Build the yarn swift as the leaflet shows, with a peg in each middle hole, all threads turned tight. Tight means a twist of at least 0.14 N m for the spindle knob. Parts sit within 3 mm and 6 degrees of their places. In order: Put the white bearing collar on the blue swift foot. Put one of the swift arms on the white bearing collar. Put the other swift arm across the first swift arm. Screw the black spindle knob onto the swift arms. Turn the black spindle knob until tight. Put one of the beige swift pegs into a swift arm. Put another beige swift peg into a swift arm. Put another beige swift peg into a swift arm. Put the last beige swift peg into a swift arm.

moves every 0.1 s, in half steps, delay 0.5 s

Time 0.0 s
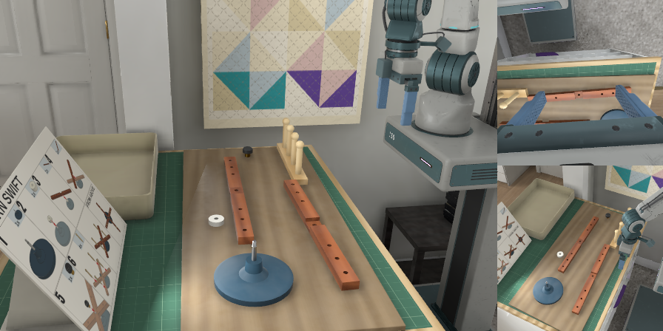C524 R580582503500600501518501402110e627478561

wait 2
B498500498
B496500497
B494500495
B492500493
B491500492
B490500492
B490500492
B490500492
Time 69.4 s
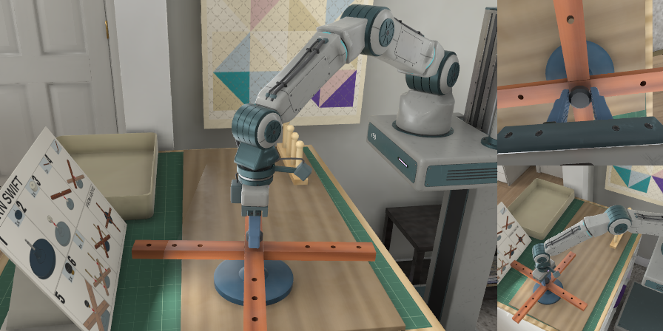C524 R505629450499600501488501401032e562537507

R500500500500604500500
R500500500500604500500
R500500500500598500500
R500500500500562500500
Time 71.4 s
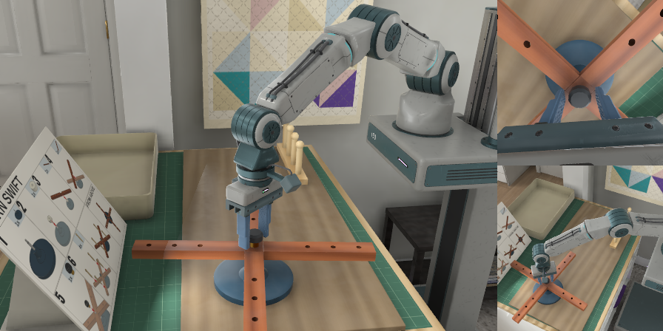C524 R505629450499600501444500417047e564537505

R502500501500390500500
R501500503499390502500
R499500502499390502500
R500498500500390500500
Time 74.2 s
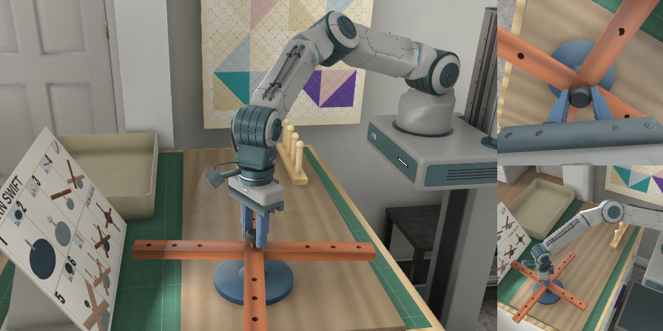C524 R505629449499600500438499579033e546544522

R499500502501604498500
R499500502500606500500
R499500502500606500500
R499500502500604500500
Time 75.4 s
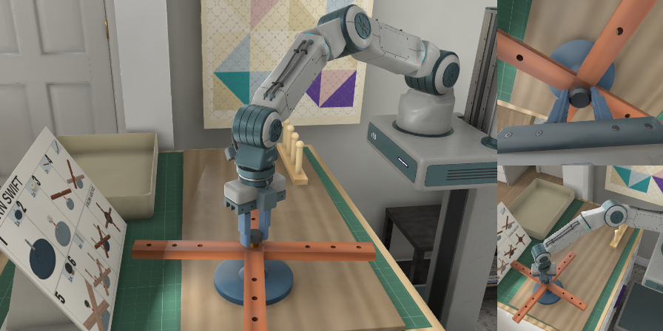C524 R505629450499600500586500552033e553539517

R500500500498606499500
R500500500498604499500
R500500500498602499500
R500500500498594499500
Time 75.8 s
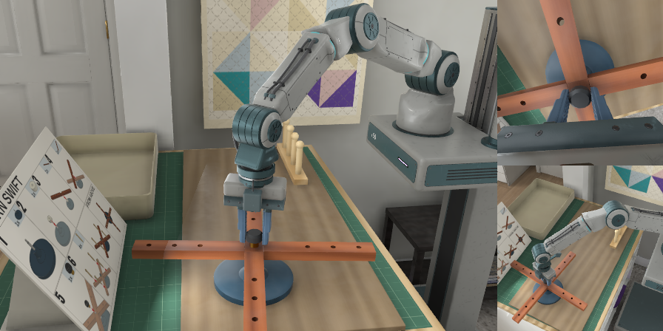C524 R505629450499600500597501476033e556538514

R500500500498584499500
R500500500498570499500
R500500500498558499500
R500500500498546499500
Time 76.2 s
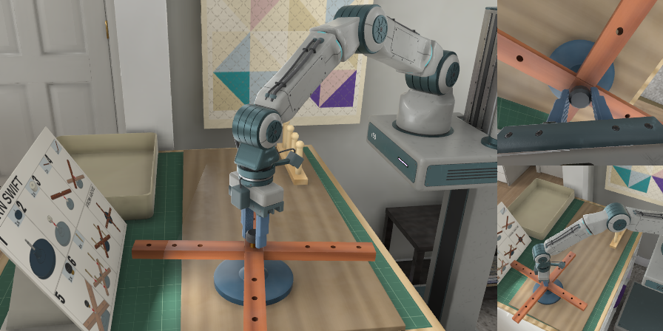C524 R505629450499600501552501414033e559537510

R500500500498536499500
R500500500498526499500
R500500500500518500500
R500500500500510500500
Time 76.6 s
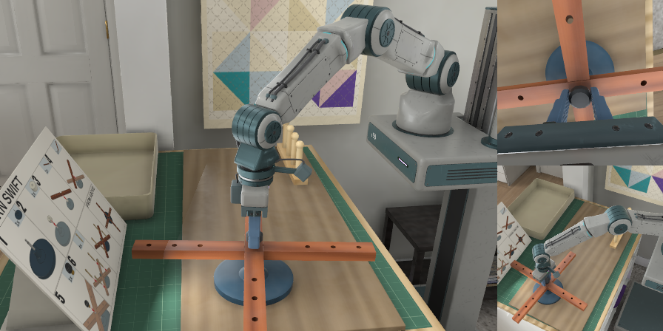C524 R505629450499600501491501400033e562537507

hold
hold
R500500500499502502515
hold
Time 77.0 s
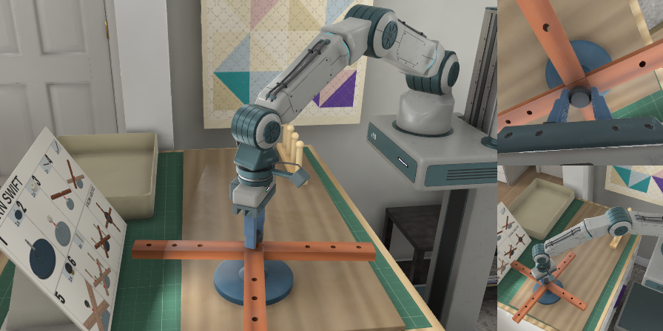C524 R505629450500600501464501407033e563537506

hold
hold
R500486500
R500466500501498498500
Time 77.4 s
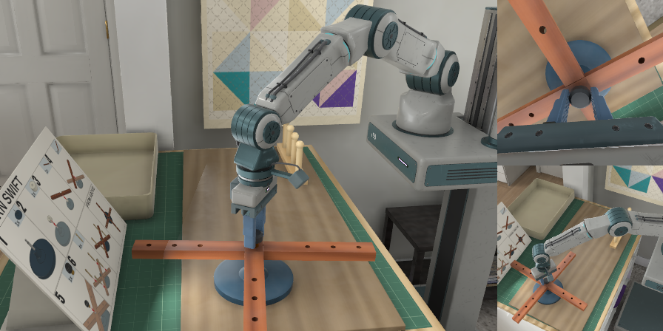C524 R505629450500600501461501408033e563537506

R499458502499492502500
R497470501497480508500
R499482504495472511500e506462519
R502488511494468513500
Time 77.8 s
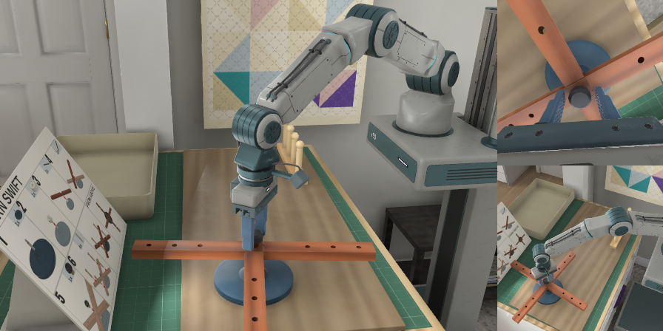C524 R505629450499600500460500408048e564537506

R505486535494468513500
R514484565494470513500
R522486588495472511500
R525490599498474511500
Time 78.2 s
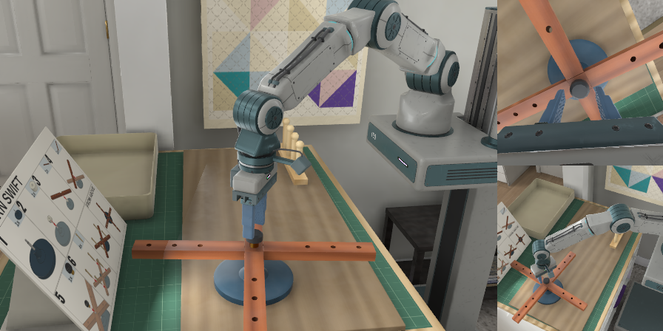C524 R504622450497600499467498406048e565532508

R525496602498474511500
R526498600495472511500
R525496602495472511500
R525496602495470511500
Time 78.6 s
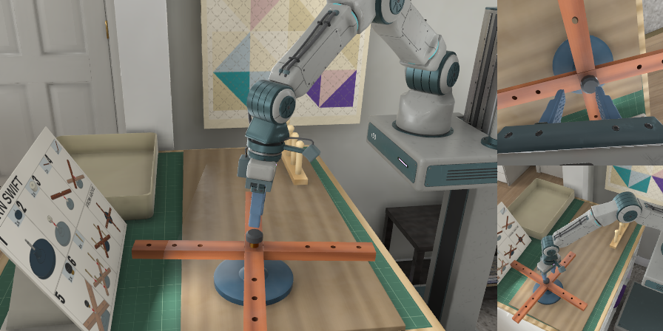C524 R506620457489599493490492401048e567519515

R525498599497470512500
R525498599497470512500
R527496598495470511500
R526496600495470511500
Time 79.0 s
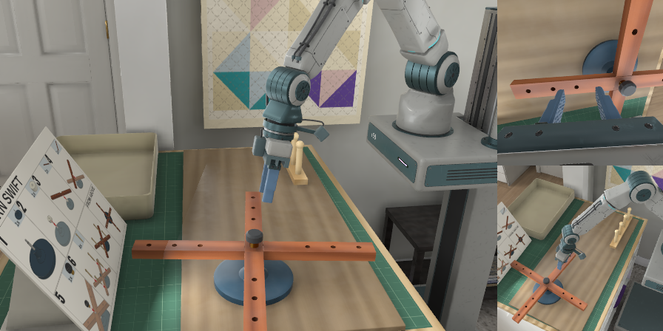C524 R512618478482597486512488401048e571503530

R524496596495470511500
R523496591495472511500
R521496590496474509500
R522498588496474509500
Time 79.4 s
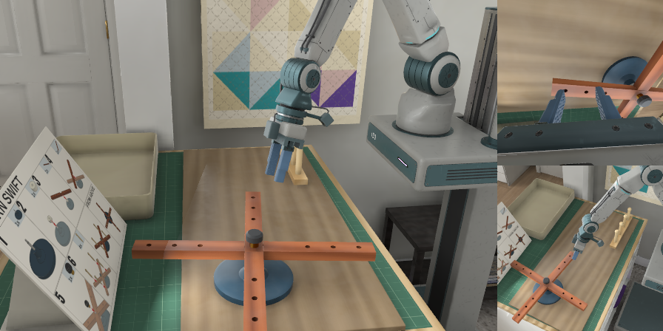C524 R516618497478595479532487406048e573494548

R521498587496474509500e518508612
R521496587495474511500
R522496585495474511500
R522496592495474511500
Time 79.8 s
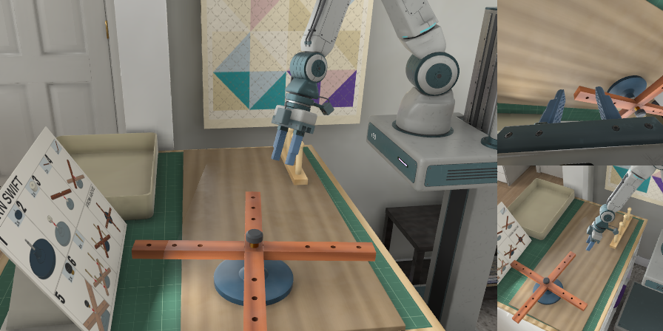C524 R523617520475592469556488418048e574490572

R525498599496476509500
R527502598496476509500
R526506593495474511500
R520508574495474511500
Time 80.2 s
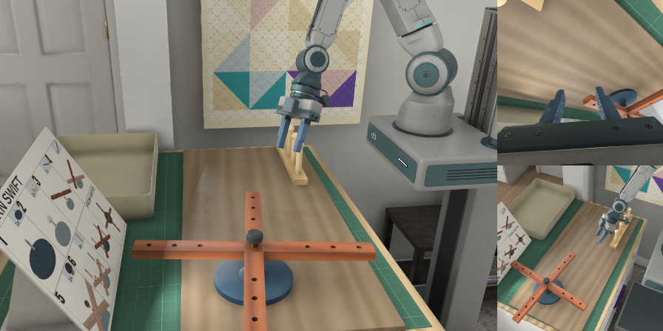C524 R528616539475589461572490431048e578492596

R512510542496476509500
R505510513497480508500
R501506503499486504500
R499502502501494503500
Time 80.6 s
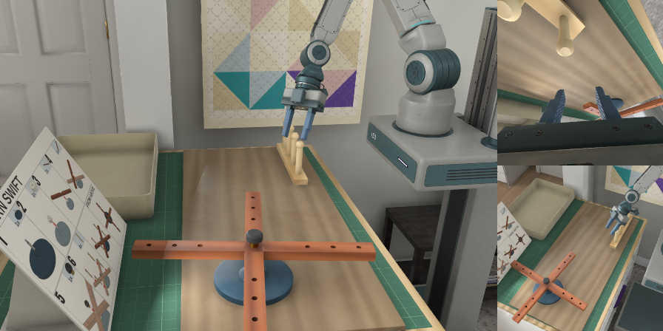C524 R534616559477586454584494447048e590499624

hold
R501500498500500500500
hold
R500500500
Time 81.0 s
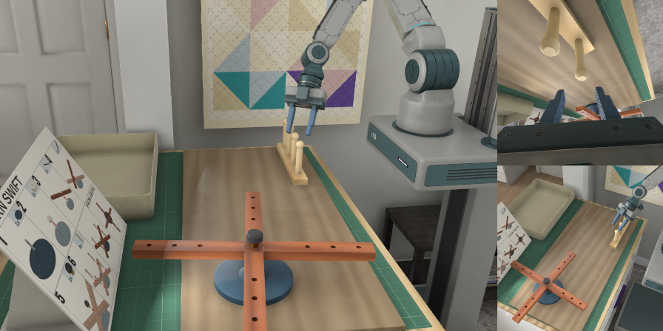C524 R537618569480582447593499463048e599510640

R501508498
R505524493
R507538493
R506546495
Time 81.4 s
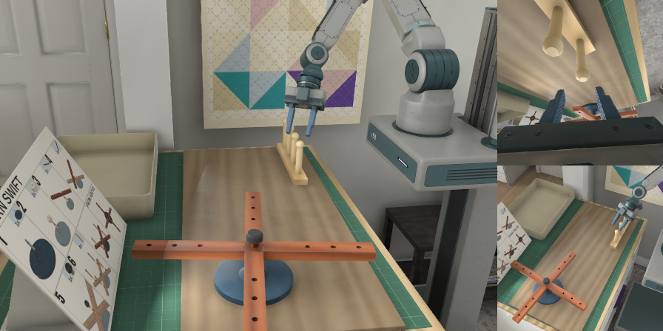C524 R537618569481582446594500466048e599511641

R505542496
R501530498
R500518500
hold
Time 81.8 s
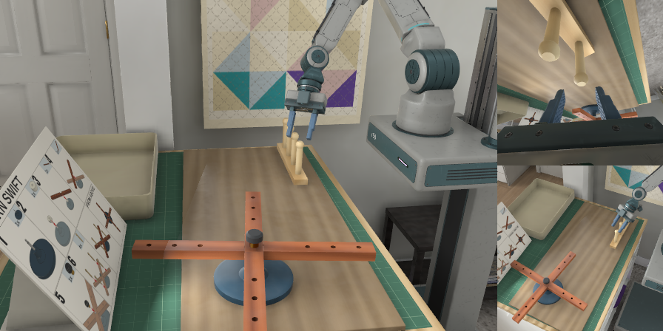C524 R537621568480582446594500466048e597512641

hold
hold
R500500500500500500474
hold
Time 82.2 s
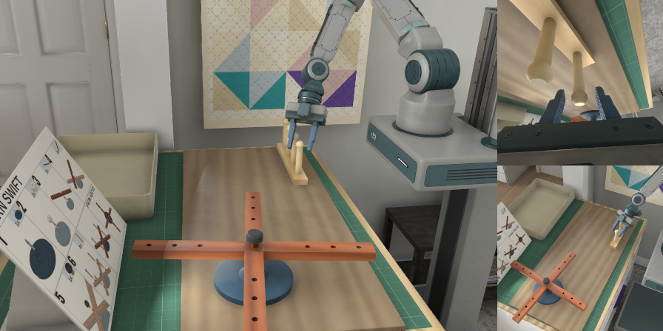C524 R538629567480582446594500466048e591516642

hold
hold
R500488500
R501466498
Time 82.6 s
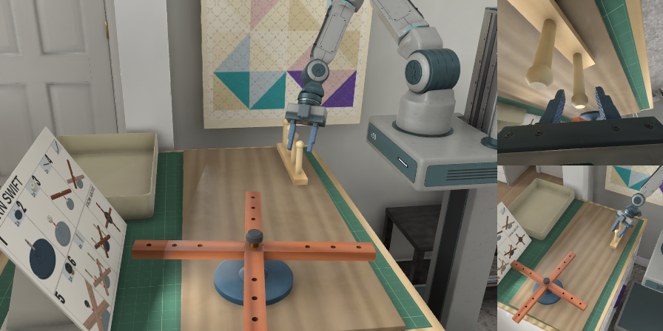C524 R538630567480582446594500466048e590516642

R498454484500496500500
R495454458500490500500
R485462429498488499500
R480470409498490499500
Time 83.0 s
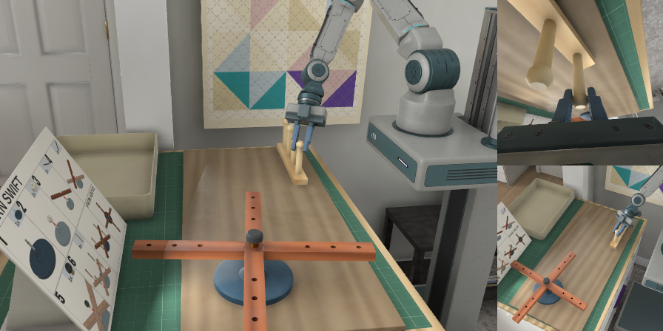C524 R538629567481582446594500466023e590516642

R478476398
R478478393499496502500
R478480393499494502500
R479480396500494500500
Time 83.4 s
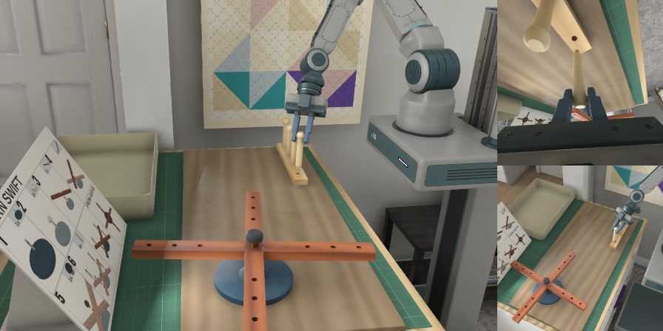C524 R537620562483582445596500470023e593512639

R477480395500494500500
R480480394500494500500
R479480396498494499500
R479480396
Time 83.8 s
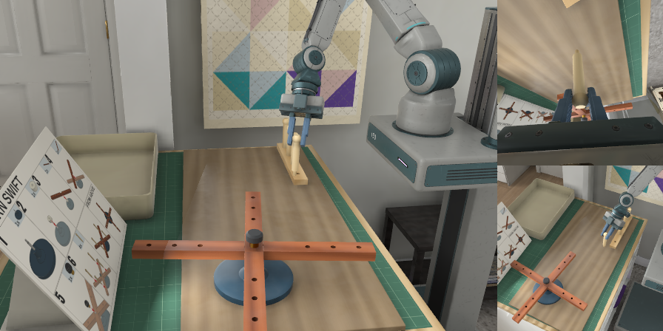C524 R533615540486582444597500475023e579506625

R479482396499496502500
R480480394499494502500
R479480396500494500500
R478482398500494500500
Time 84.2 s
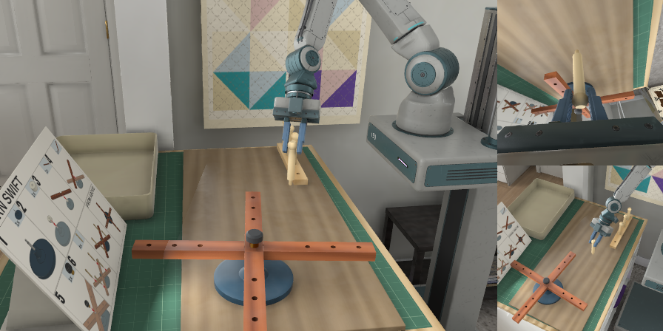C524 R528611517489582444598500480023e568503607

R479482396500494500500
R480480394500494500500
R479480396499494502500
R479480396499494502500
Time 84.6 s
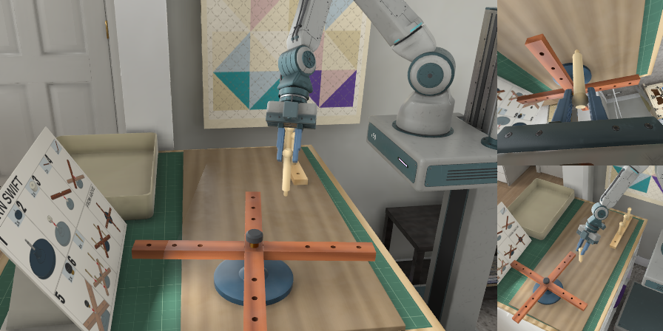C524 R523607494491581443599500483023e560503590

R478480398500496500500
R479480396500496500500
R479482396499494502500
R479482396497494501500
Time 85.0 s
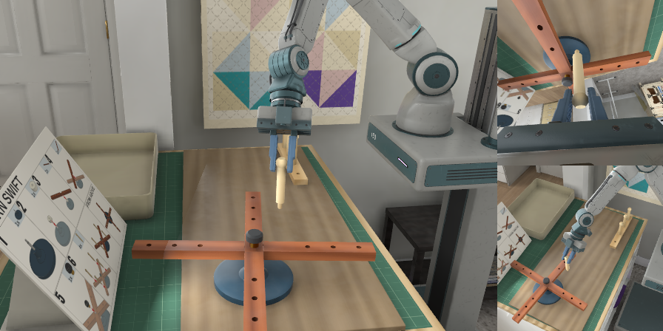C524 R518603471494582443599499488023e555505572

R478482398498496499500
R478482398500496500500
R479492396499494502500
R479508396499494502500
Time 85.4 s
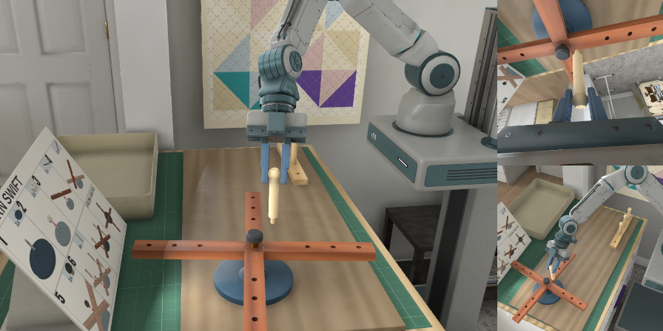C524 R514599451495582443600499491023e551512555

R481528414499494502500
R486546442499496502500
R490548472499498502500
R495538489
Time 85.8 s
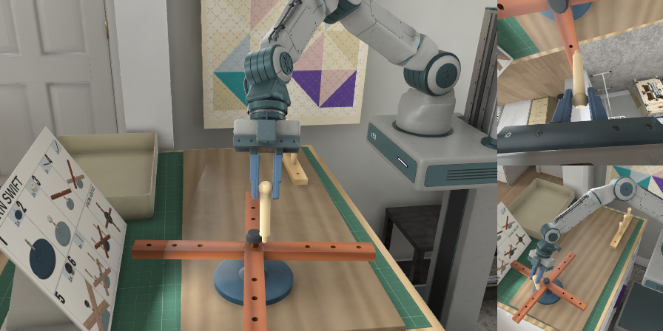C524 R509595426498582442600499496023e549523538

R498522496497498501500
R500508500
hold
hold
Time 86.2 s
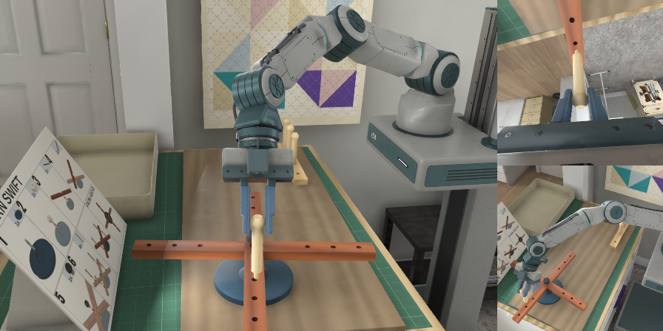C524 R506603410501582442600499500023e550541519

hold
R500502500500500500496
R501506498503500499509
R499510497
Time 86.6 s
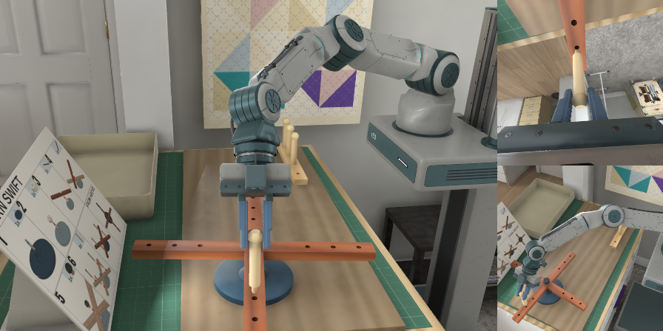C524 R505607409501581441600500501023e549545517

R501512496503500499500
R498510499
R500510500
R500512500
R500512500
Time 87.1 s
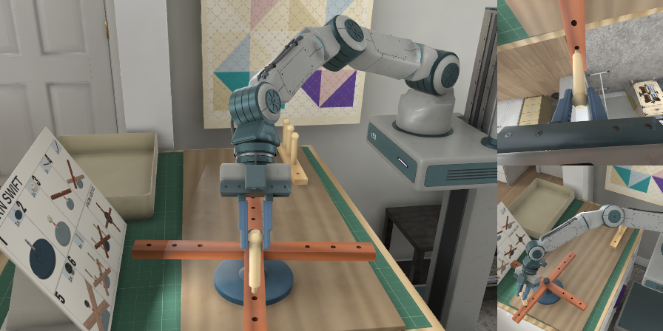C524 R505607409501581442600500501023e550546517

R500510500
R500510500
R502510501
R500508500
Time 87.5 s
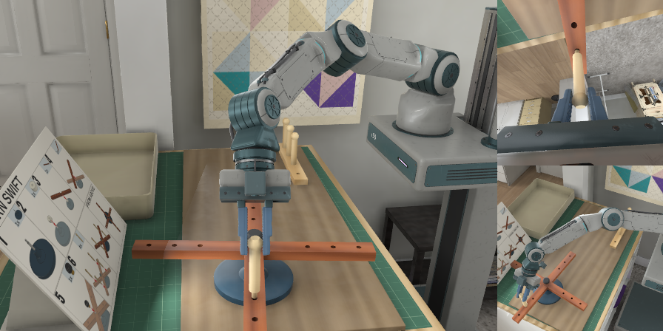C524 R505610408501582443600499501024e550548515

R500504500
hold
hold
hold
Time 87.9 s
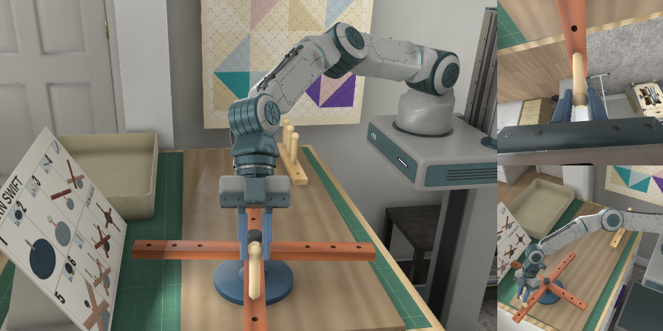C524 R505612408501582443600499501024e550549515

R499500502500500500523
hold
hold
hold
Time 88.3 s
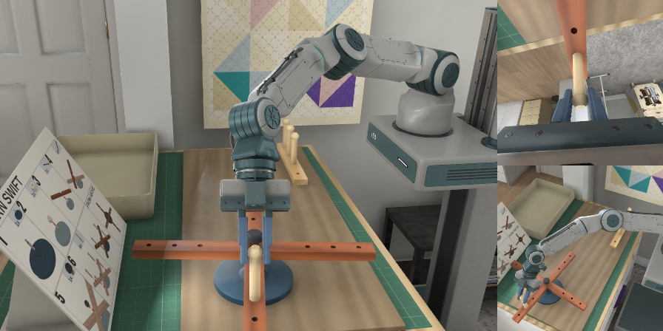C524 R505613408501582443600499501024e550550515

R500488500
R500466500
R502452504500506500500
R502452511500516500500
R504464534500520500500
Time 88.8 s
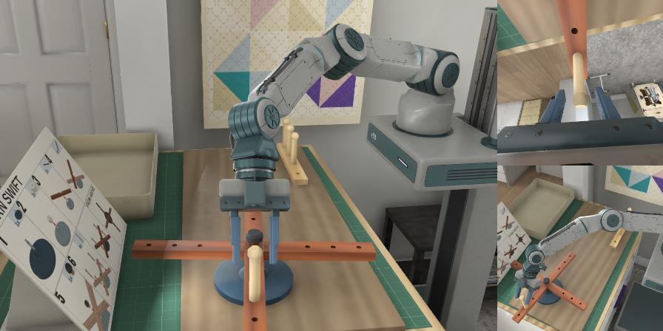C524 R505613408501582443600499501047e550550515

R508480571500516500500
R513494601500512500500
R518502612500510500500
R522508609501508498500
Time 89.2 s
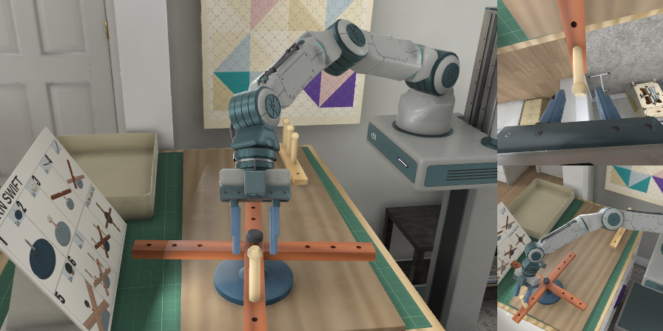C524 R505609408501582443600499501047e550546516

R521510608501508498500
R521510608500510500500
R521510608500510500500
R519510607503510499500
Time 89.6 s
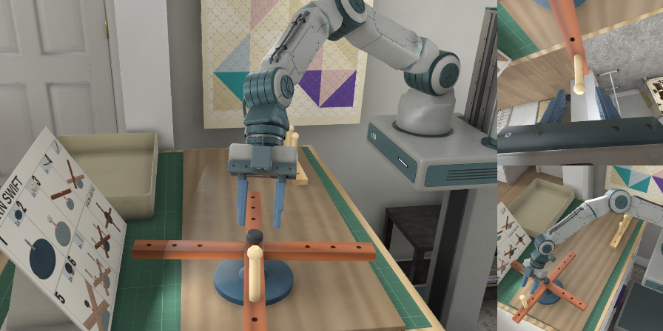C524 R507603422493582443599500487047e550528529

R518510609503510499500
R518510609501510498500
R518510609500510500500
R518510609500510500500
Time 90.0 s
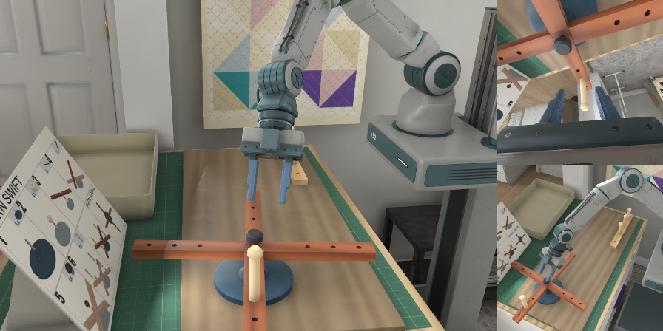C524 R511604446489582443598500480047e552513547

R519508607500510500500
R518508609501510498500
R518510609501510498500
R518510609500510500500
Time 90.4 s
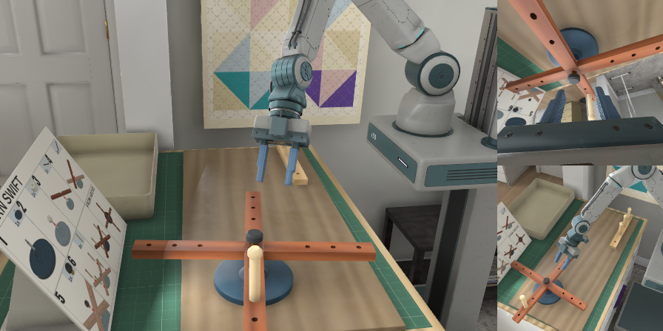C524 R515607469484582445596500472047e557504562

R518510609500510500500
R518508609500510500500
R518508609500510500500
R518510609500510500500
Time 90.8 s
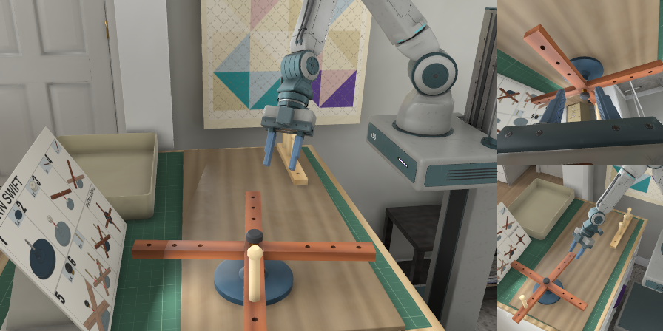C524 R519608493480582446594500465047e563498578

R518510609501510498500
R518510609501510498500
R518510609500510500500
R517510611500510500500
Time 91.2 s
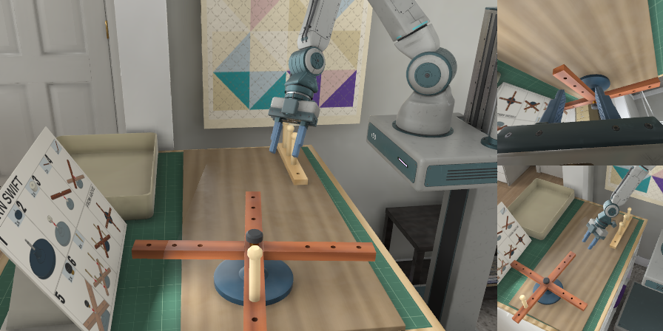C524 R523610516476582448591500457047e570496595

R518510612500510500500
R518510609500510500500
R519510607500510500500
R517516606502510501500
